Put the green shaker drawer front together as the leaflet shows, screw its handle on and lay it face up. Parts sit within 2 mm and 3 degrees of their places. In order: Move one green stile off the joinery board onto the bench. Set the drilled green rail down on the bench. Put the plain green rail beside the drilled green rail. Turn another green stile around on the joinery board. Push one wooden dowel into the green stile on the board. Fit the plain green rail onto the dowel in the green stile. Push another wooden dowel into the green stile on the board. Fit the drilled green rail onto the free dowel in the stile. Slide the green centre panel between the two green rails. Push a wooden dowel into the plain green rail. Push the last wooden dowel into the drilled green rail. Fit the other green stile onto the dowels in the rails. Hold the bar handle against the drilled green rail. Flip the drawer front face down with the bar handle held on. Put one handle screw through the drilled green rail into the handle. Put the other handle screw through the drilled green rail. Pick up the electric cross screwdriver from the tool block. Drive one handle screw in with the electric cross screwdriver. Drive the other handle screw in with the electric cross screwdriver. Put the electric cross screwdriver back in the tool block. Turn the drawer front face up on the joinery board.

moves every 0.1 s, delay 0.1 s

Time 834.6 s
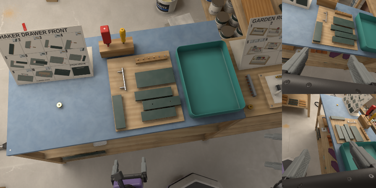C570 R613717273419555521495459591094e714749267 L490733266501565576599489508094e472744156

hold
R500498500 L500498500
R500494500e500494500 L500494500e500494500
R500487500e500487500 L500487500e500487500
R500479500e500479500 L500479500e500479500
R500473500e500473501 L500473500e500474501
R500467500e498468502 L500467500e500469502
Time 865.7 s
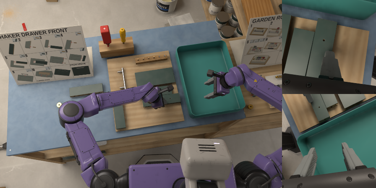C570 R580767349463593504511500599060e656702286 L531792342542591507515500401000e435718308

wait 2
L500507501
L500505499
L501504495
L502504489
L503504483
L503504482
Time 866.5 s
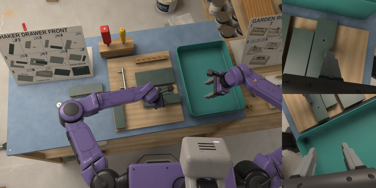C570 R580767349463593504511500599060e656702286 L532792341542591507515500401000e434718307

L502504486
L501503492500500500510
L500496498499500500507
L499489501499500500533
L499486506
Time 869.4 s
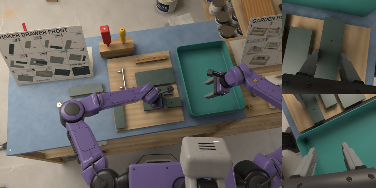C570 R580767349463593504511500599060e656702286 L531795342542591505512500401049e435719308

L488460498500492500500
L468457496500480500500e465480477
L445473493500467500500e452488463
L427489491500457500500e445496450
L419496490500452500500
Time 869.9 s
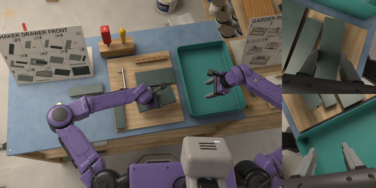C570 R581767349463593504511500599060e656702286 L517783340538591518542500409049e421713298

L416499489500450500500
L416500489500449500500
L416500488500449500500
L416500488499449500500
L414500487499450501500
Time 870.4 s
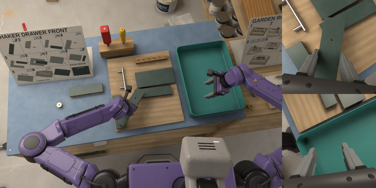C570 R580767349463593504511500599060e656702286 L486783337521590538588500452049e406713276

L416502487499451501500
L428515488500458501500
L446528490500468501500
L468539493500480501500
L484540497
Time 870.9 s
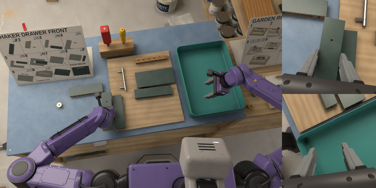C570 R580767349463593504511500599060e656702286 L456788332496590542599500510049e399715255

L495529499
hold
L500504499
hold
hold
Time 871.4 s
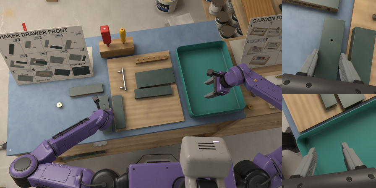C570 R580767349463593504511500599060e656702286 L454797332493591542599500516049e400717256

hold
hold
L500500500500500500511
hold
hold
hold
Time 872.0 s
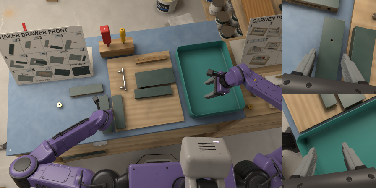C570 R580767349463593504511500599060e656702286 L454797332493591542599500516060e400717256

L500500500
hold
L500496500
L500489500
L500480500
L500474500
L502464501500501500500
L505452503500504500500
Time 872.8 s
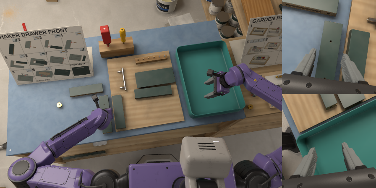C570 R580767349463593504511500599060e656702286 L454791332493591542599500516060e399716254

L520452509500514500500
L541465519500528500500
L562482527500542500500e508492550
L574494533500550500500e515494564
L580499534500554500503
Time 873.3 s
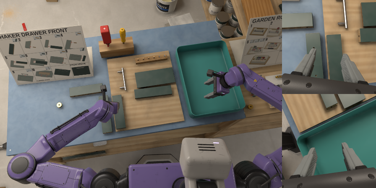C570 R580767349463593504511500599060e656702286 L471776339510591541597500476060e401713264

L581500533500555500500
L581500532500556499500
L580499531500556499500
L580499531500555498500
L579500531501555499500
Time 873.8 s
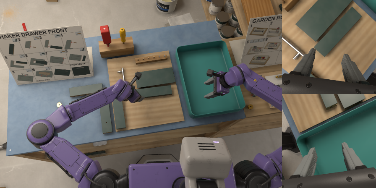C570 R580767349463593504511500599060e656702286 L503776352535591521551500414063e417710293

L565500525501546498500
L541500516501529499500
hold
L504500501
hold
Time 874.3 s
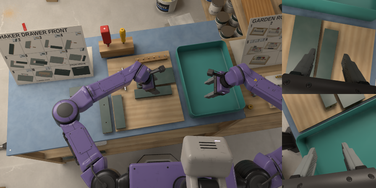C570 R581767349463593504511500599060e656702286 L520776359541591505512500401063e432711306

L500500500500500499500
hold
hold
hold
L499515500500500500473
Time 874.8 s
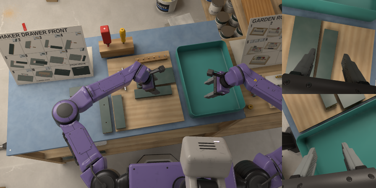C570 R581767349463593504511500599060e656702286 L521776359542591505512500401063e431711306

L499530500500500500460
L499541500500500500460
L500539500500500500460
L500531500
L500524499e503514501
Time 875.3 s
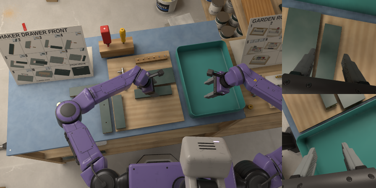C570 R580767349463593504511500599060e656702286 L520789359542591505512500401033e433717307

L499515499501500500487e500511499
hold
L500504495500500500500
L501504490
L501504490
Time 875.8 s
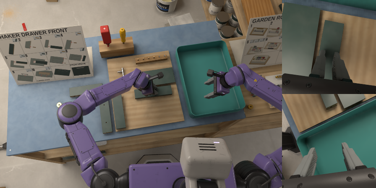C570 R580767349463593504511500599060e656702286 L520792358542590506512500401020e433719306

L500502493
L500495498
L500488501499500500521
L500486503
hold
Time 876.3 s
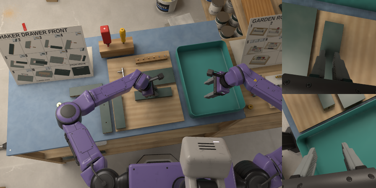C570 R580767349463593504511500599060e656702286 L521790357542590505512500401041e432718306

hold
L500498500500500500521
hold
hold
L500500500
hold
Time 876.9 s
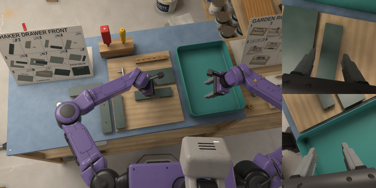C570 R580767349463593504511500599060e656702286 L520789357542590505512500401062e432717306

hold
L500507499
L501513498
L501518497
L500518498
L500513499
hold
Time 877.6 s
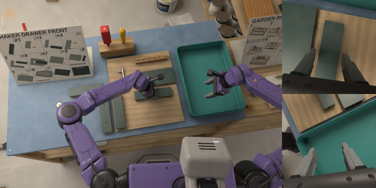C570 R580767349463593504511500599060e656702286 L521793356542591505512499401062e432719306

hold
hold
L500500499500500500460
L500500500500500500460
L500500500500500500460
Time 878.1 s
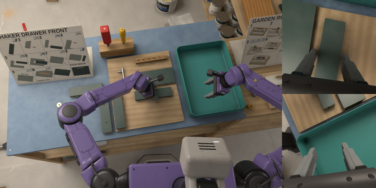C570 R580767349463593504511500599060e656702286 L521795356542590505512500401049e433720306

L500500500500500500490
L500500500500500500490
L500500500500500500490
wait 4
L496478499500498500500
L489460496500494500500
L470457491501483500500
L449472483500473501500
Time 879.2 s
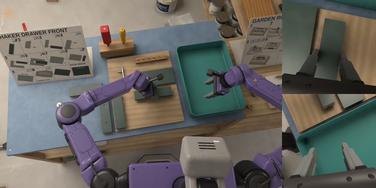C570 R580767349463593504511500599060e656702286 L519788356542590507516500401049e428715304

L432488478500464500500
L424496476499459500500
L422499476500457500500
L422500475499457500500
L422500474500457500500
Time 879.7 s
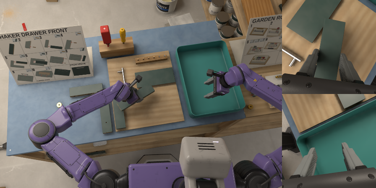C570 R580767349463593504511500599060e656702286 L494783348535590525558500419049e411713285

L422500474500457500500
L420500473500457501500
L420500473499457501500
L419500472499456501500
L422502473499457500500e498504437
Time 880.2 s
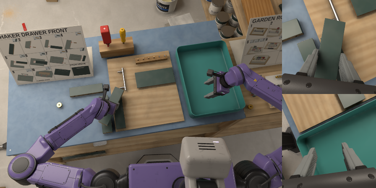C570 R580767349463593504511500599060e656702286 L458783337512590541596500472049e399715249

L434515477500464500500
L450529482500473501500
L470539489500484501500
L486540495
L495528498
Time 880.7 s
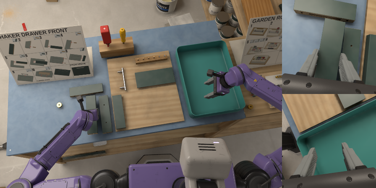C570 R580767349463593504511500599060e656702286 L436792329494591542599500515049e399716238

L499515499
hold
hold
hold
hold
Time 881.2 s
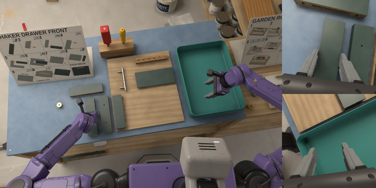C570 R580767349463593504511500599060e656702286 L436797329494590542599500516049e399716239

R508501502 L500501500499500500511
R516502503
R516502503
R510501501 L500498500
L500492500
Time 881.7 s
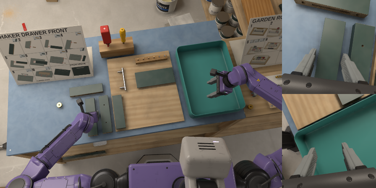C570 R585767350463593504511500599060e658703284 L436797329494591541599500515060e399716239

L500486500
R500500500 L500479500
L500473500
L502462500
L506454501498500500500
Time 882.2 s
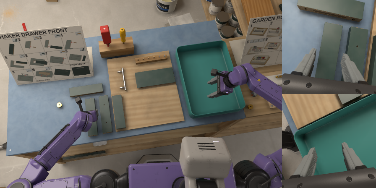C570 R585767350463593504511500599060e658703284 L436789329494591542599500516060e399716236

L523459502492500499500
L542473504486500498503
L561488505479500497500
L571496507476501496500
L576500507474501496500
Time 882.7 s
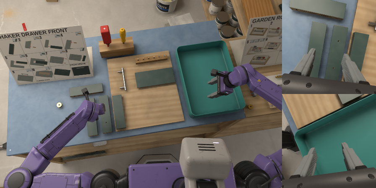C570 R585767350463593504511500599060e658703284 L449778330496596527599500516063e399715247

L573500505475500496500e527492591
L553500502482500497500e524496563
L529499500
hold
hold
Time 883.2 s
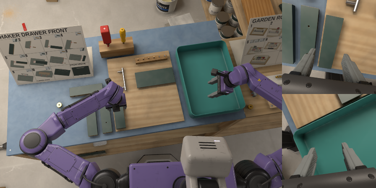C570 R585768350463593504511500599060e658703284 L472778332500600500599500515063e407711279

hold
hold
hold
hold
L500500500
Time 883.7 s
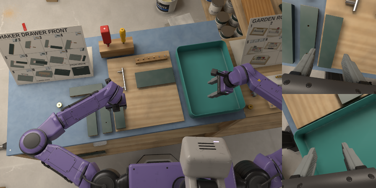C570 R585767350463593504511500599060e658703284 L472778331500600500599500515063e407711279

L500509500
L500525501
L500538501500500500497
L499543501
L500539501
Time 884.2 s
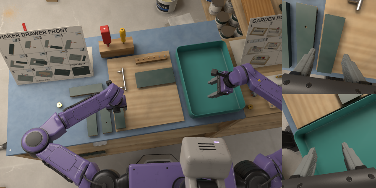C570 R585767350463593504511500599060e658703284 L472786332500600500599500515063e408713280

L499532500
L500522500
L500512499
hold
hold
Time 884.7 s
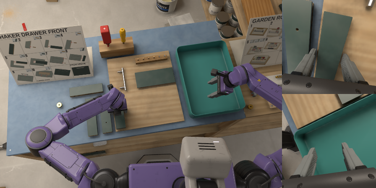C570 R585767350463593504511500599060e658703284 L472797332500600500599500515060e409717282

hold
L500500500500500500460
L500500500500500500460
L500500500500500500460
L500500500500500500490
L500500500500500500490
L500500500500500500490
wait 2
L503479501500504500500
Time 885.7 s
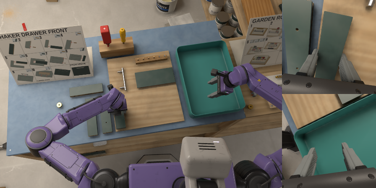C570 R585767350463593504511500599060e658703284 L472797332500600500599500515049e409717282

L507461501500509500500
L517458503500522500500
L528472503499536500500
L537488504499548501500e518494529
L541496506500553500500e524495532
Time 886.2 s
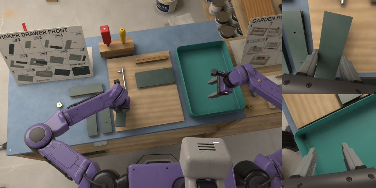C570 R585767350463593504511500599060e658703284 L480785333500600500598500480049e412712287

L543499506500555500500e525496532
L543499506500556499500
L543498506500556499500
L543499506500556499500
L543500506501556499500
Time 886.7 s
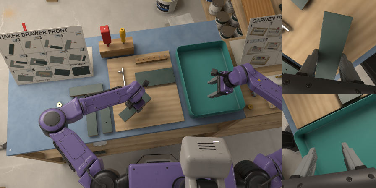C570 R585767350463593504511500599060e658702284 L495785335500600499561500420049e421710298

L543500506501557500500
L543500506501557500500
L543499506500557500500
L544499506500556499500
L543499506500556499500
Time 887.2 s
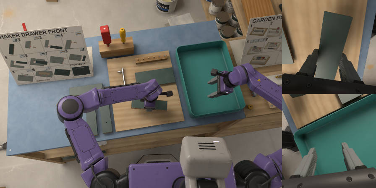C570 R585767350463593504511500599060e658702284 L515785338499600500476500403049e440706310

L543499506500556499500e540498516
L543499506500556500500e540500514
L543499505500556500500e541499512
L542501505500555500500
L537510505500549499500
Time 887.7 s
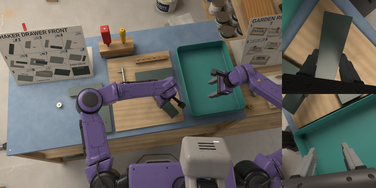C570 R585767350463593504511500599060e658703284 L531785340500600500417499444049e453705315

L530522504500540499500
L518532502500525499500
L508535501
L502526501
hold
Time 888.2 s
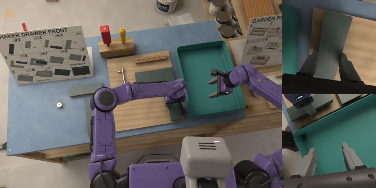C570 R585767350463593504511500599060e658702284 L541796341500600499401500485049e466710318

hold
hold
hold
hold
L499501499500500500511
hold
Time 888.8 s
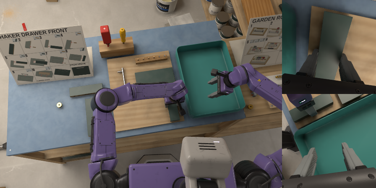C570 R585767350463593504511500599060e658702284 L541797341500600500401500485055e466711318

hold
L500500500
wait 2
L500496500
L500489500
L500481500
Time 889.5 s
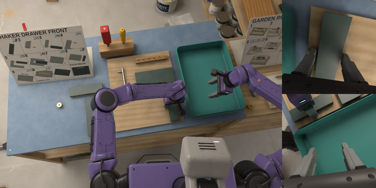C570 R585767350463593504511500599060e658702284 L541796341500600500401500485060e466711318

L500476500
R487504502500498498490 L497475502498494498491
R465512505500493494500 L493476506495482495500
R442519509500488489490 L488482511490468492488
R428524512500485486500 L483489516486456489500
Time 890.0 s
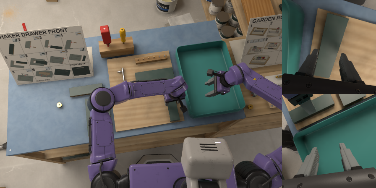C570 R577770351468595502505500600040e652700292 L540786342504600496405503469039e461707317

R424525513501485485490 L480496520483448486487
R424525512501485486500 L479498522482445484500
R438520508502488489500 L480499523484444483493
R461512504501492494500 L481498524487444481500
L480498526492444480500
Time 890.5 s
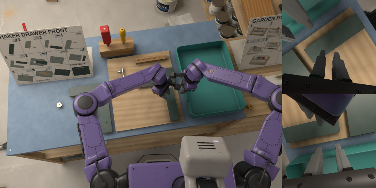C570 R549780356486599497486501599030e624698314 L532785351534593487455505411019e444717313

R496500501501499500500 L480497528497443478500
L476496534499442476500e450526465
L471495538499440473500e453526462
L465494541498440469500e459528462
L466495539498442470500e471529467
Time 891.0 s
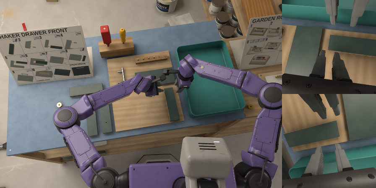C570 R548779356490599490490509599030e618697316 L525784362553580528524517404019e429723303

L475498529502448475500e484532474
L477496527509451481500e493535479
L476496526514452486500e502539484
L472495528518450489500e513542491
L468493528521447490500
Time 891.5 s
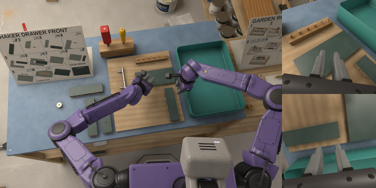C570 R548780356486599498485500599030e622698314 L513783375539560570585506447019e421736292

L467496527522447491500
L469500523522449492500
L479503515516463495500
L489502507510478497500
hold
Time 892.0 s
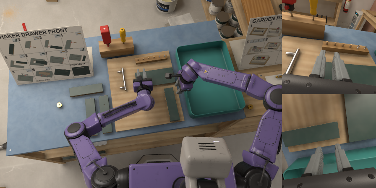C570 R548780356486599498485500599030e623698314 L500783385487536593599500514019e434752294

R500500499
R500500499
hold
hold
hold
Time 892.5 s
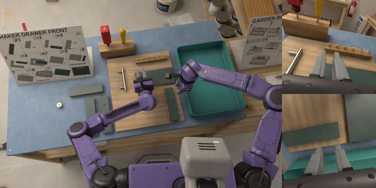C570 R548780356486599498485500599030e623698314 L500783385485534593599500516019e435752295

hold
L497504518501501500500
L495508535502501501500e512504505
L492512549503501501500
L492513550503501501500
L493512541
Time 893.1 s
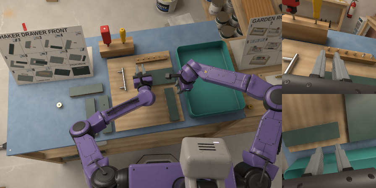C570 R548780356486599498485500599030e623698314 L499786396485532594599500515019e440753297

L495509530502501500500
L497508517
L499508509
hold
hold
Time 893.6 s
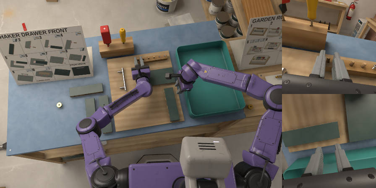C570 R548780356486599498485500599030e623698314 L497789406486530594599500515019e445753299

hold
hold
L499501500
L499500500500500500480
hold
L500499500
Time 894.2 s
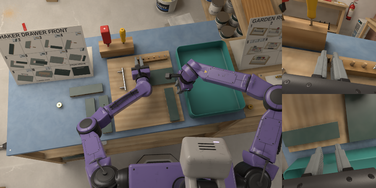C570 R548780356486599498485500599030e623698314 L497790406486530595599500514006e444753299

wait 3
L500500500
hold
hold
R501511501 L500496500
R503523501 L500491500
R504533501 L500485500
R504535501 L500480500
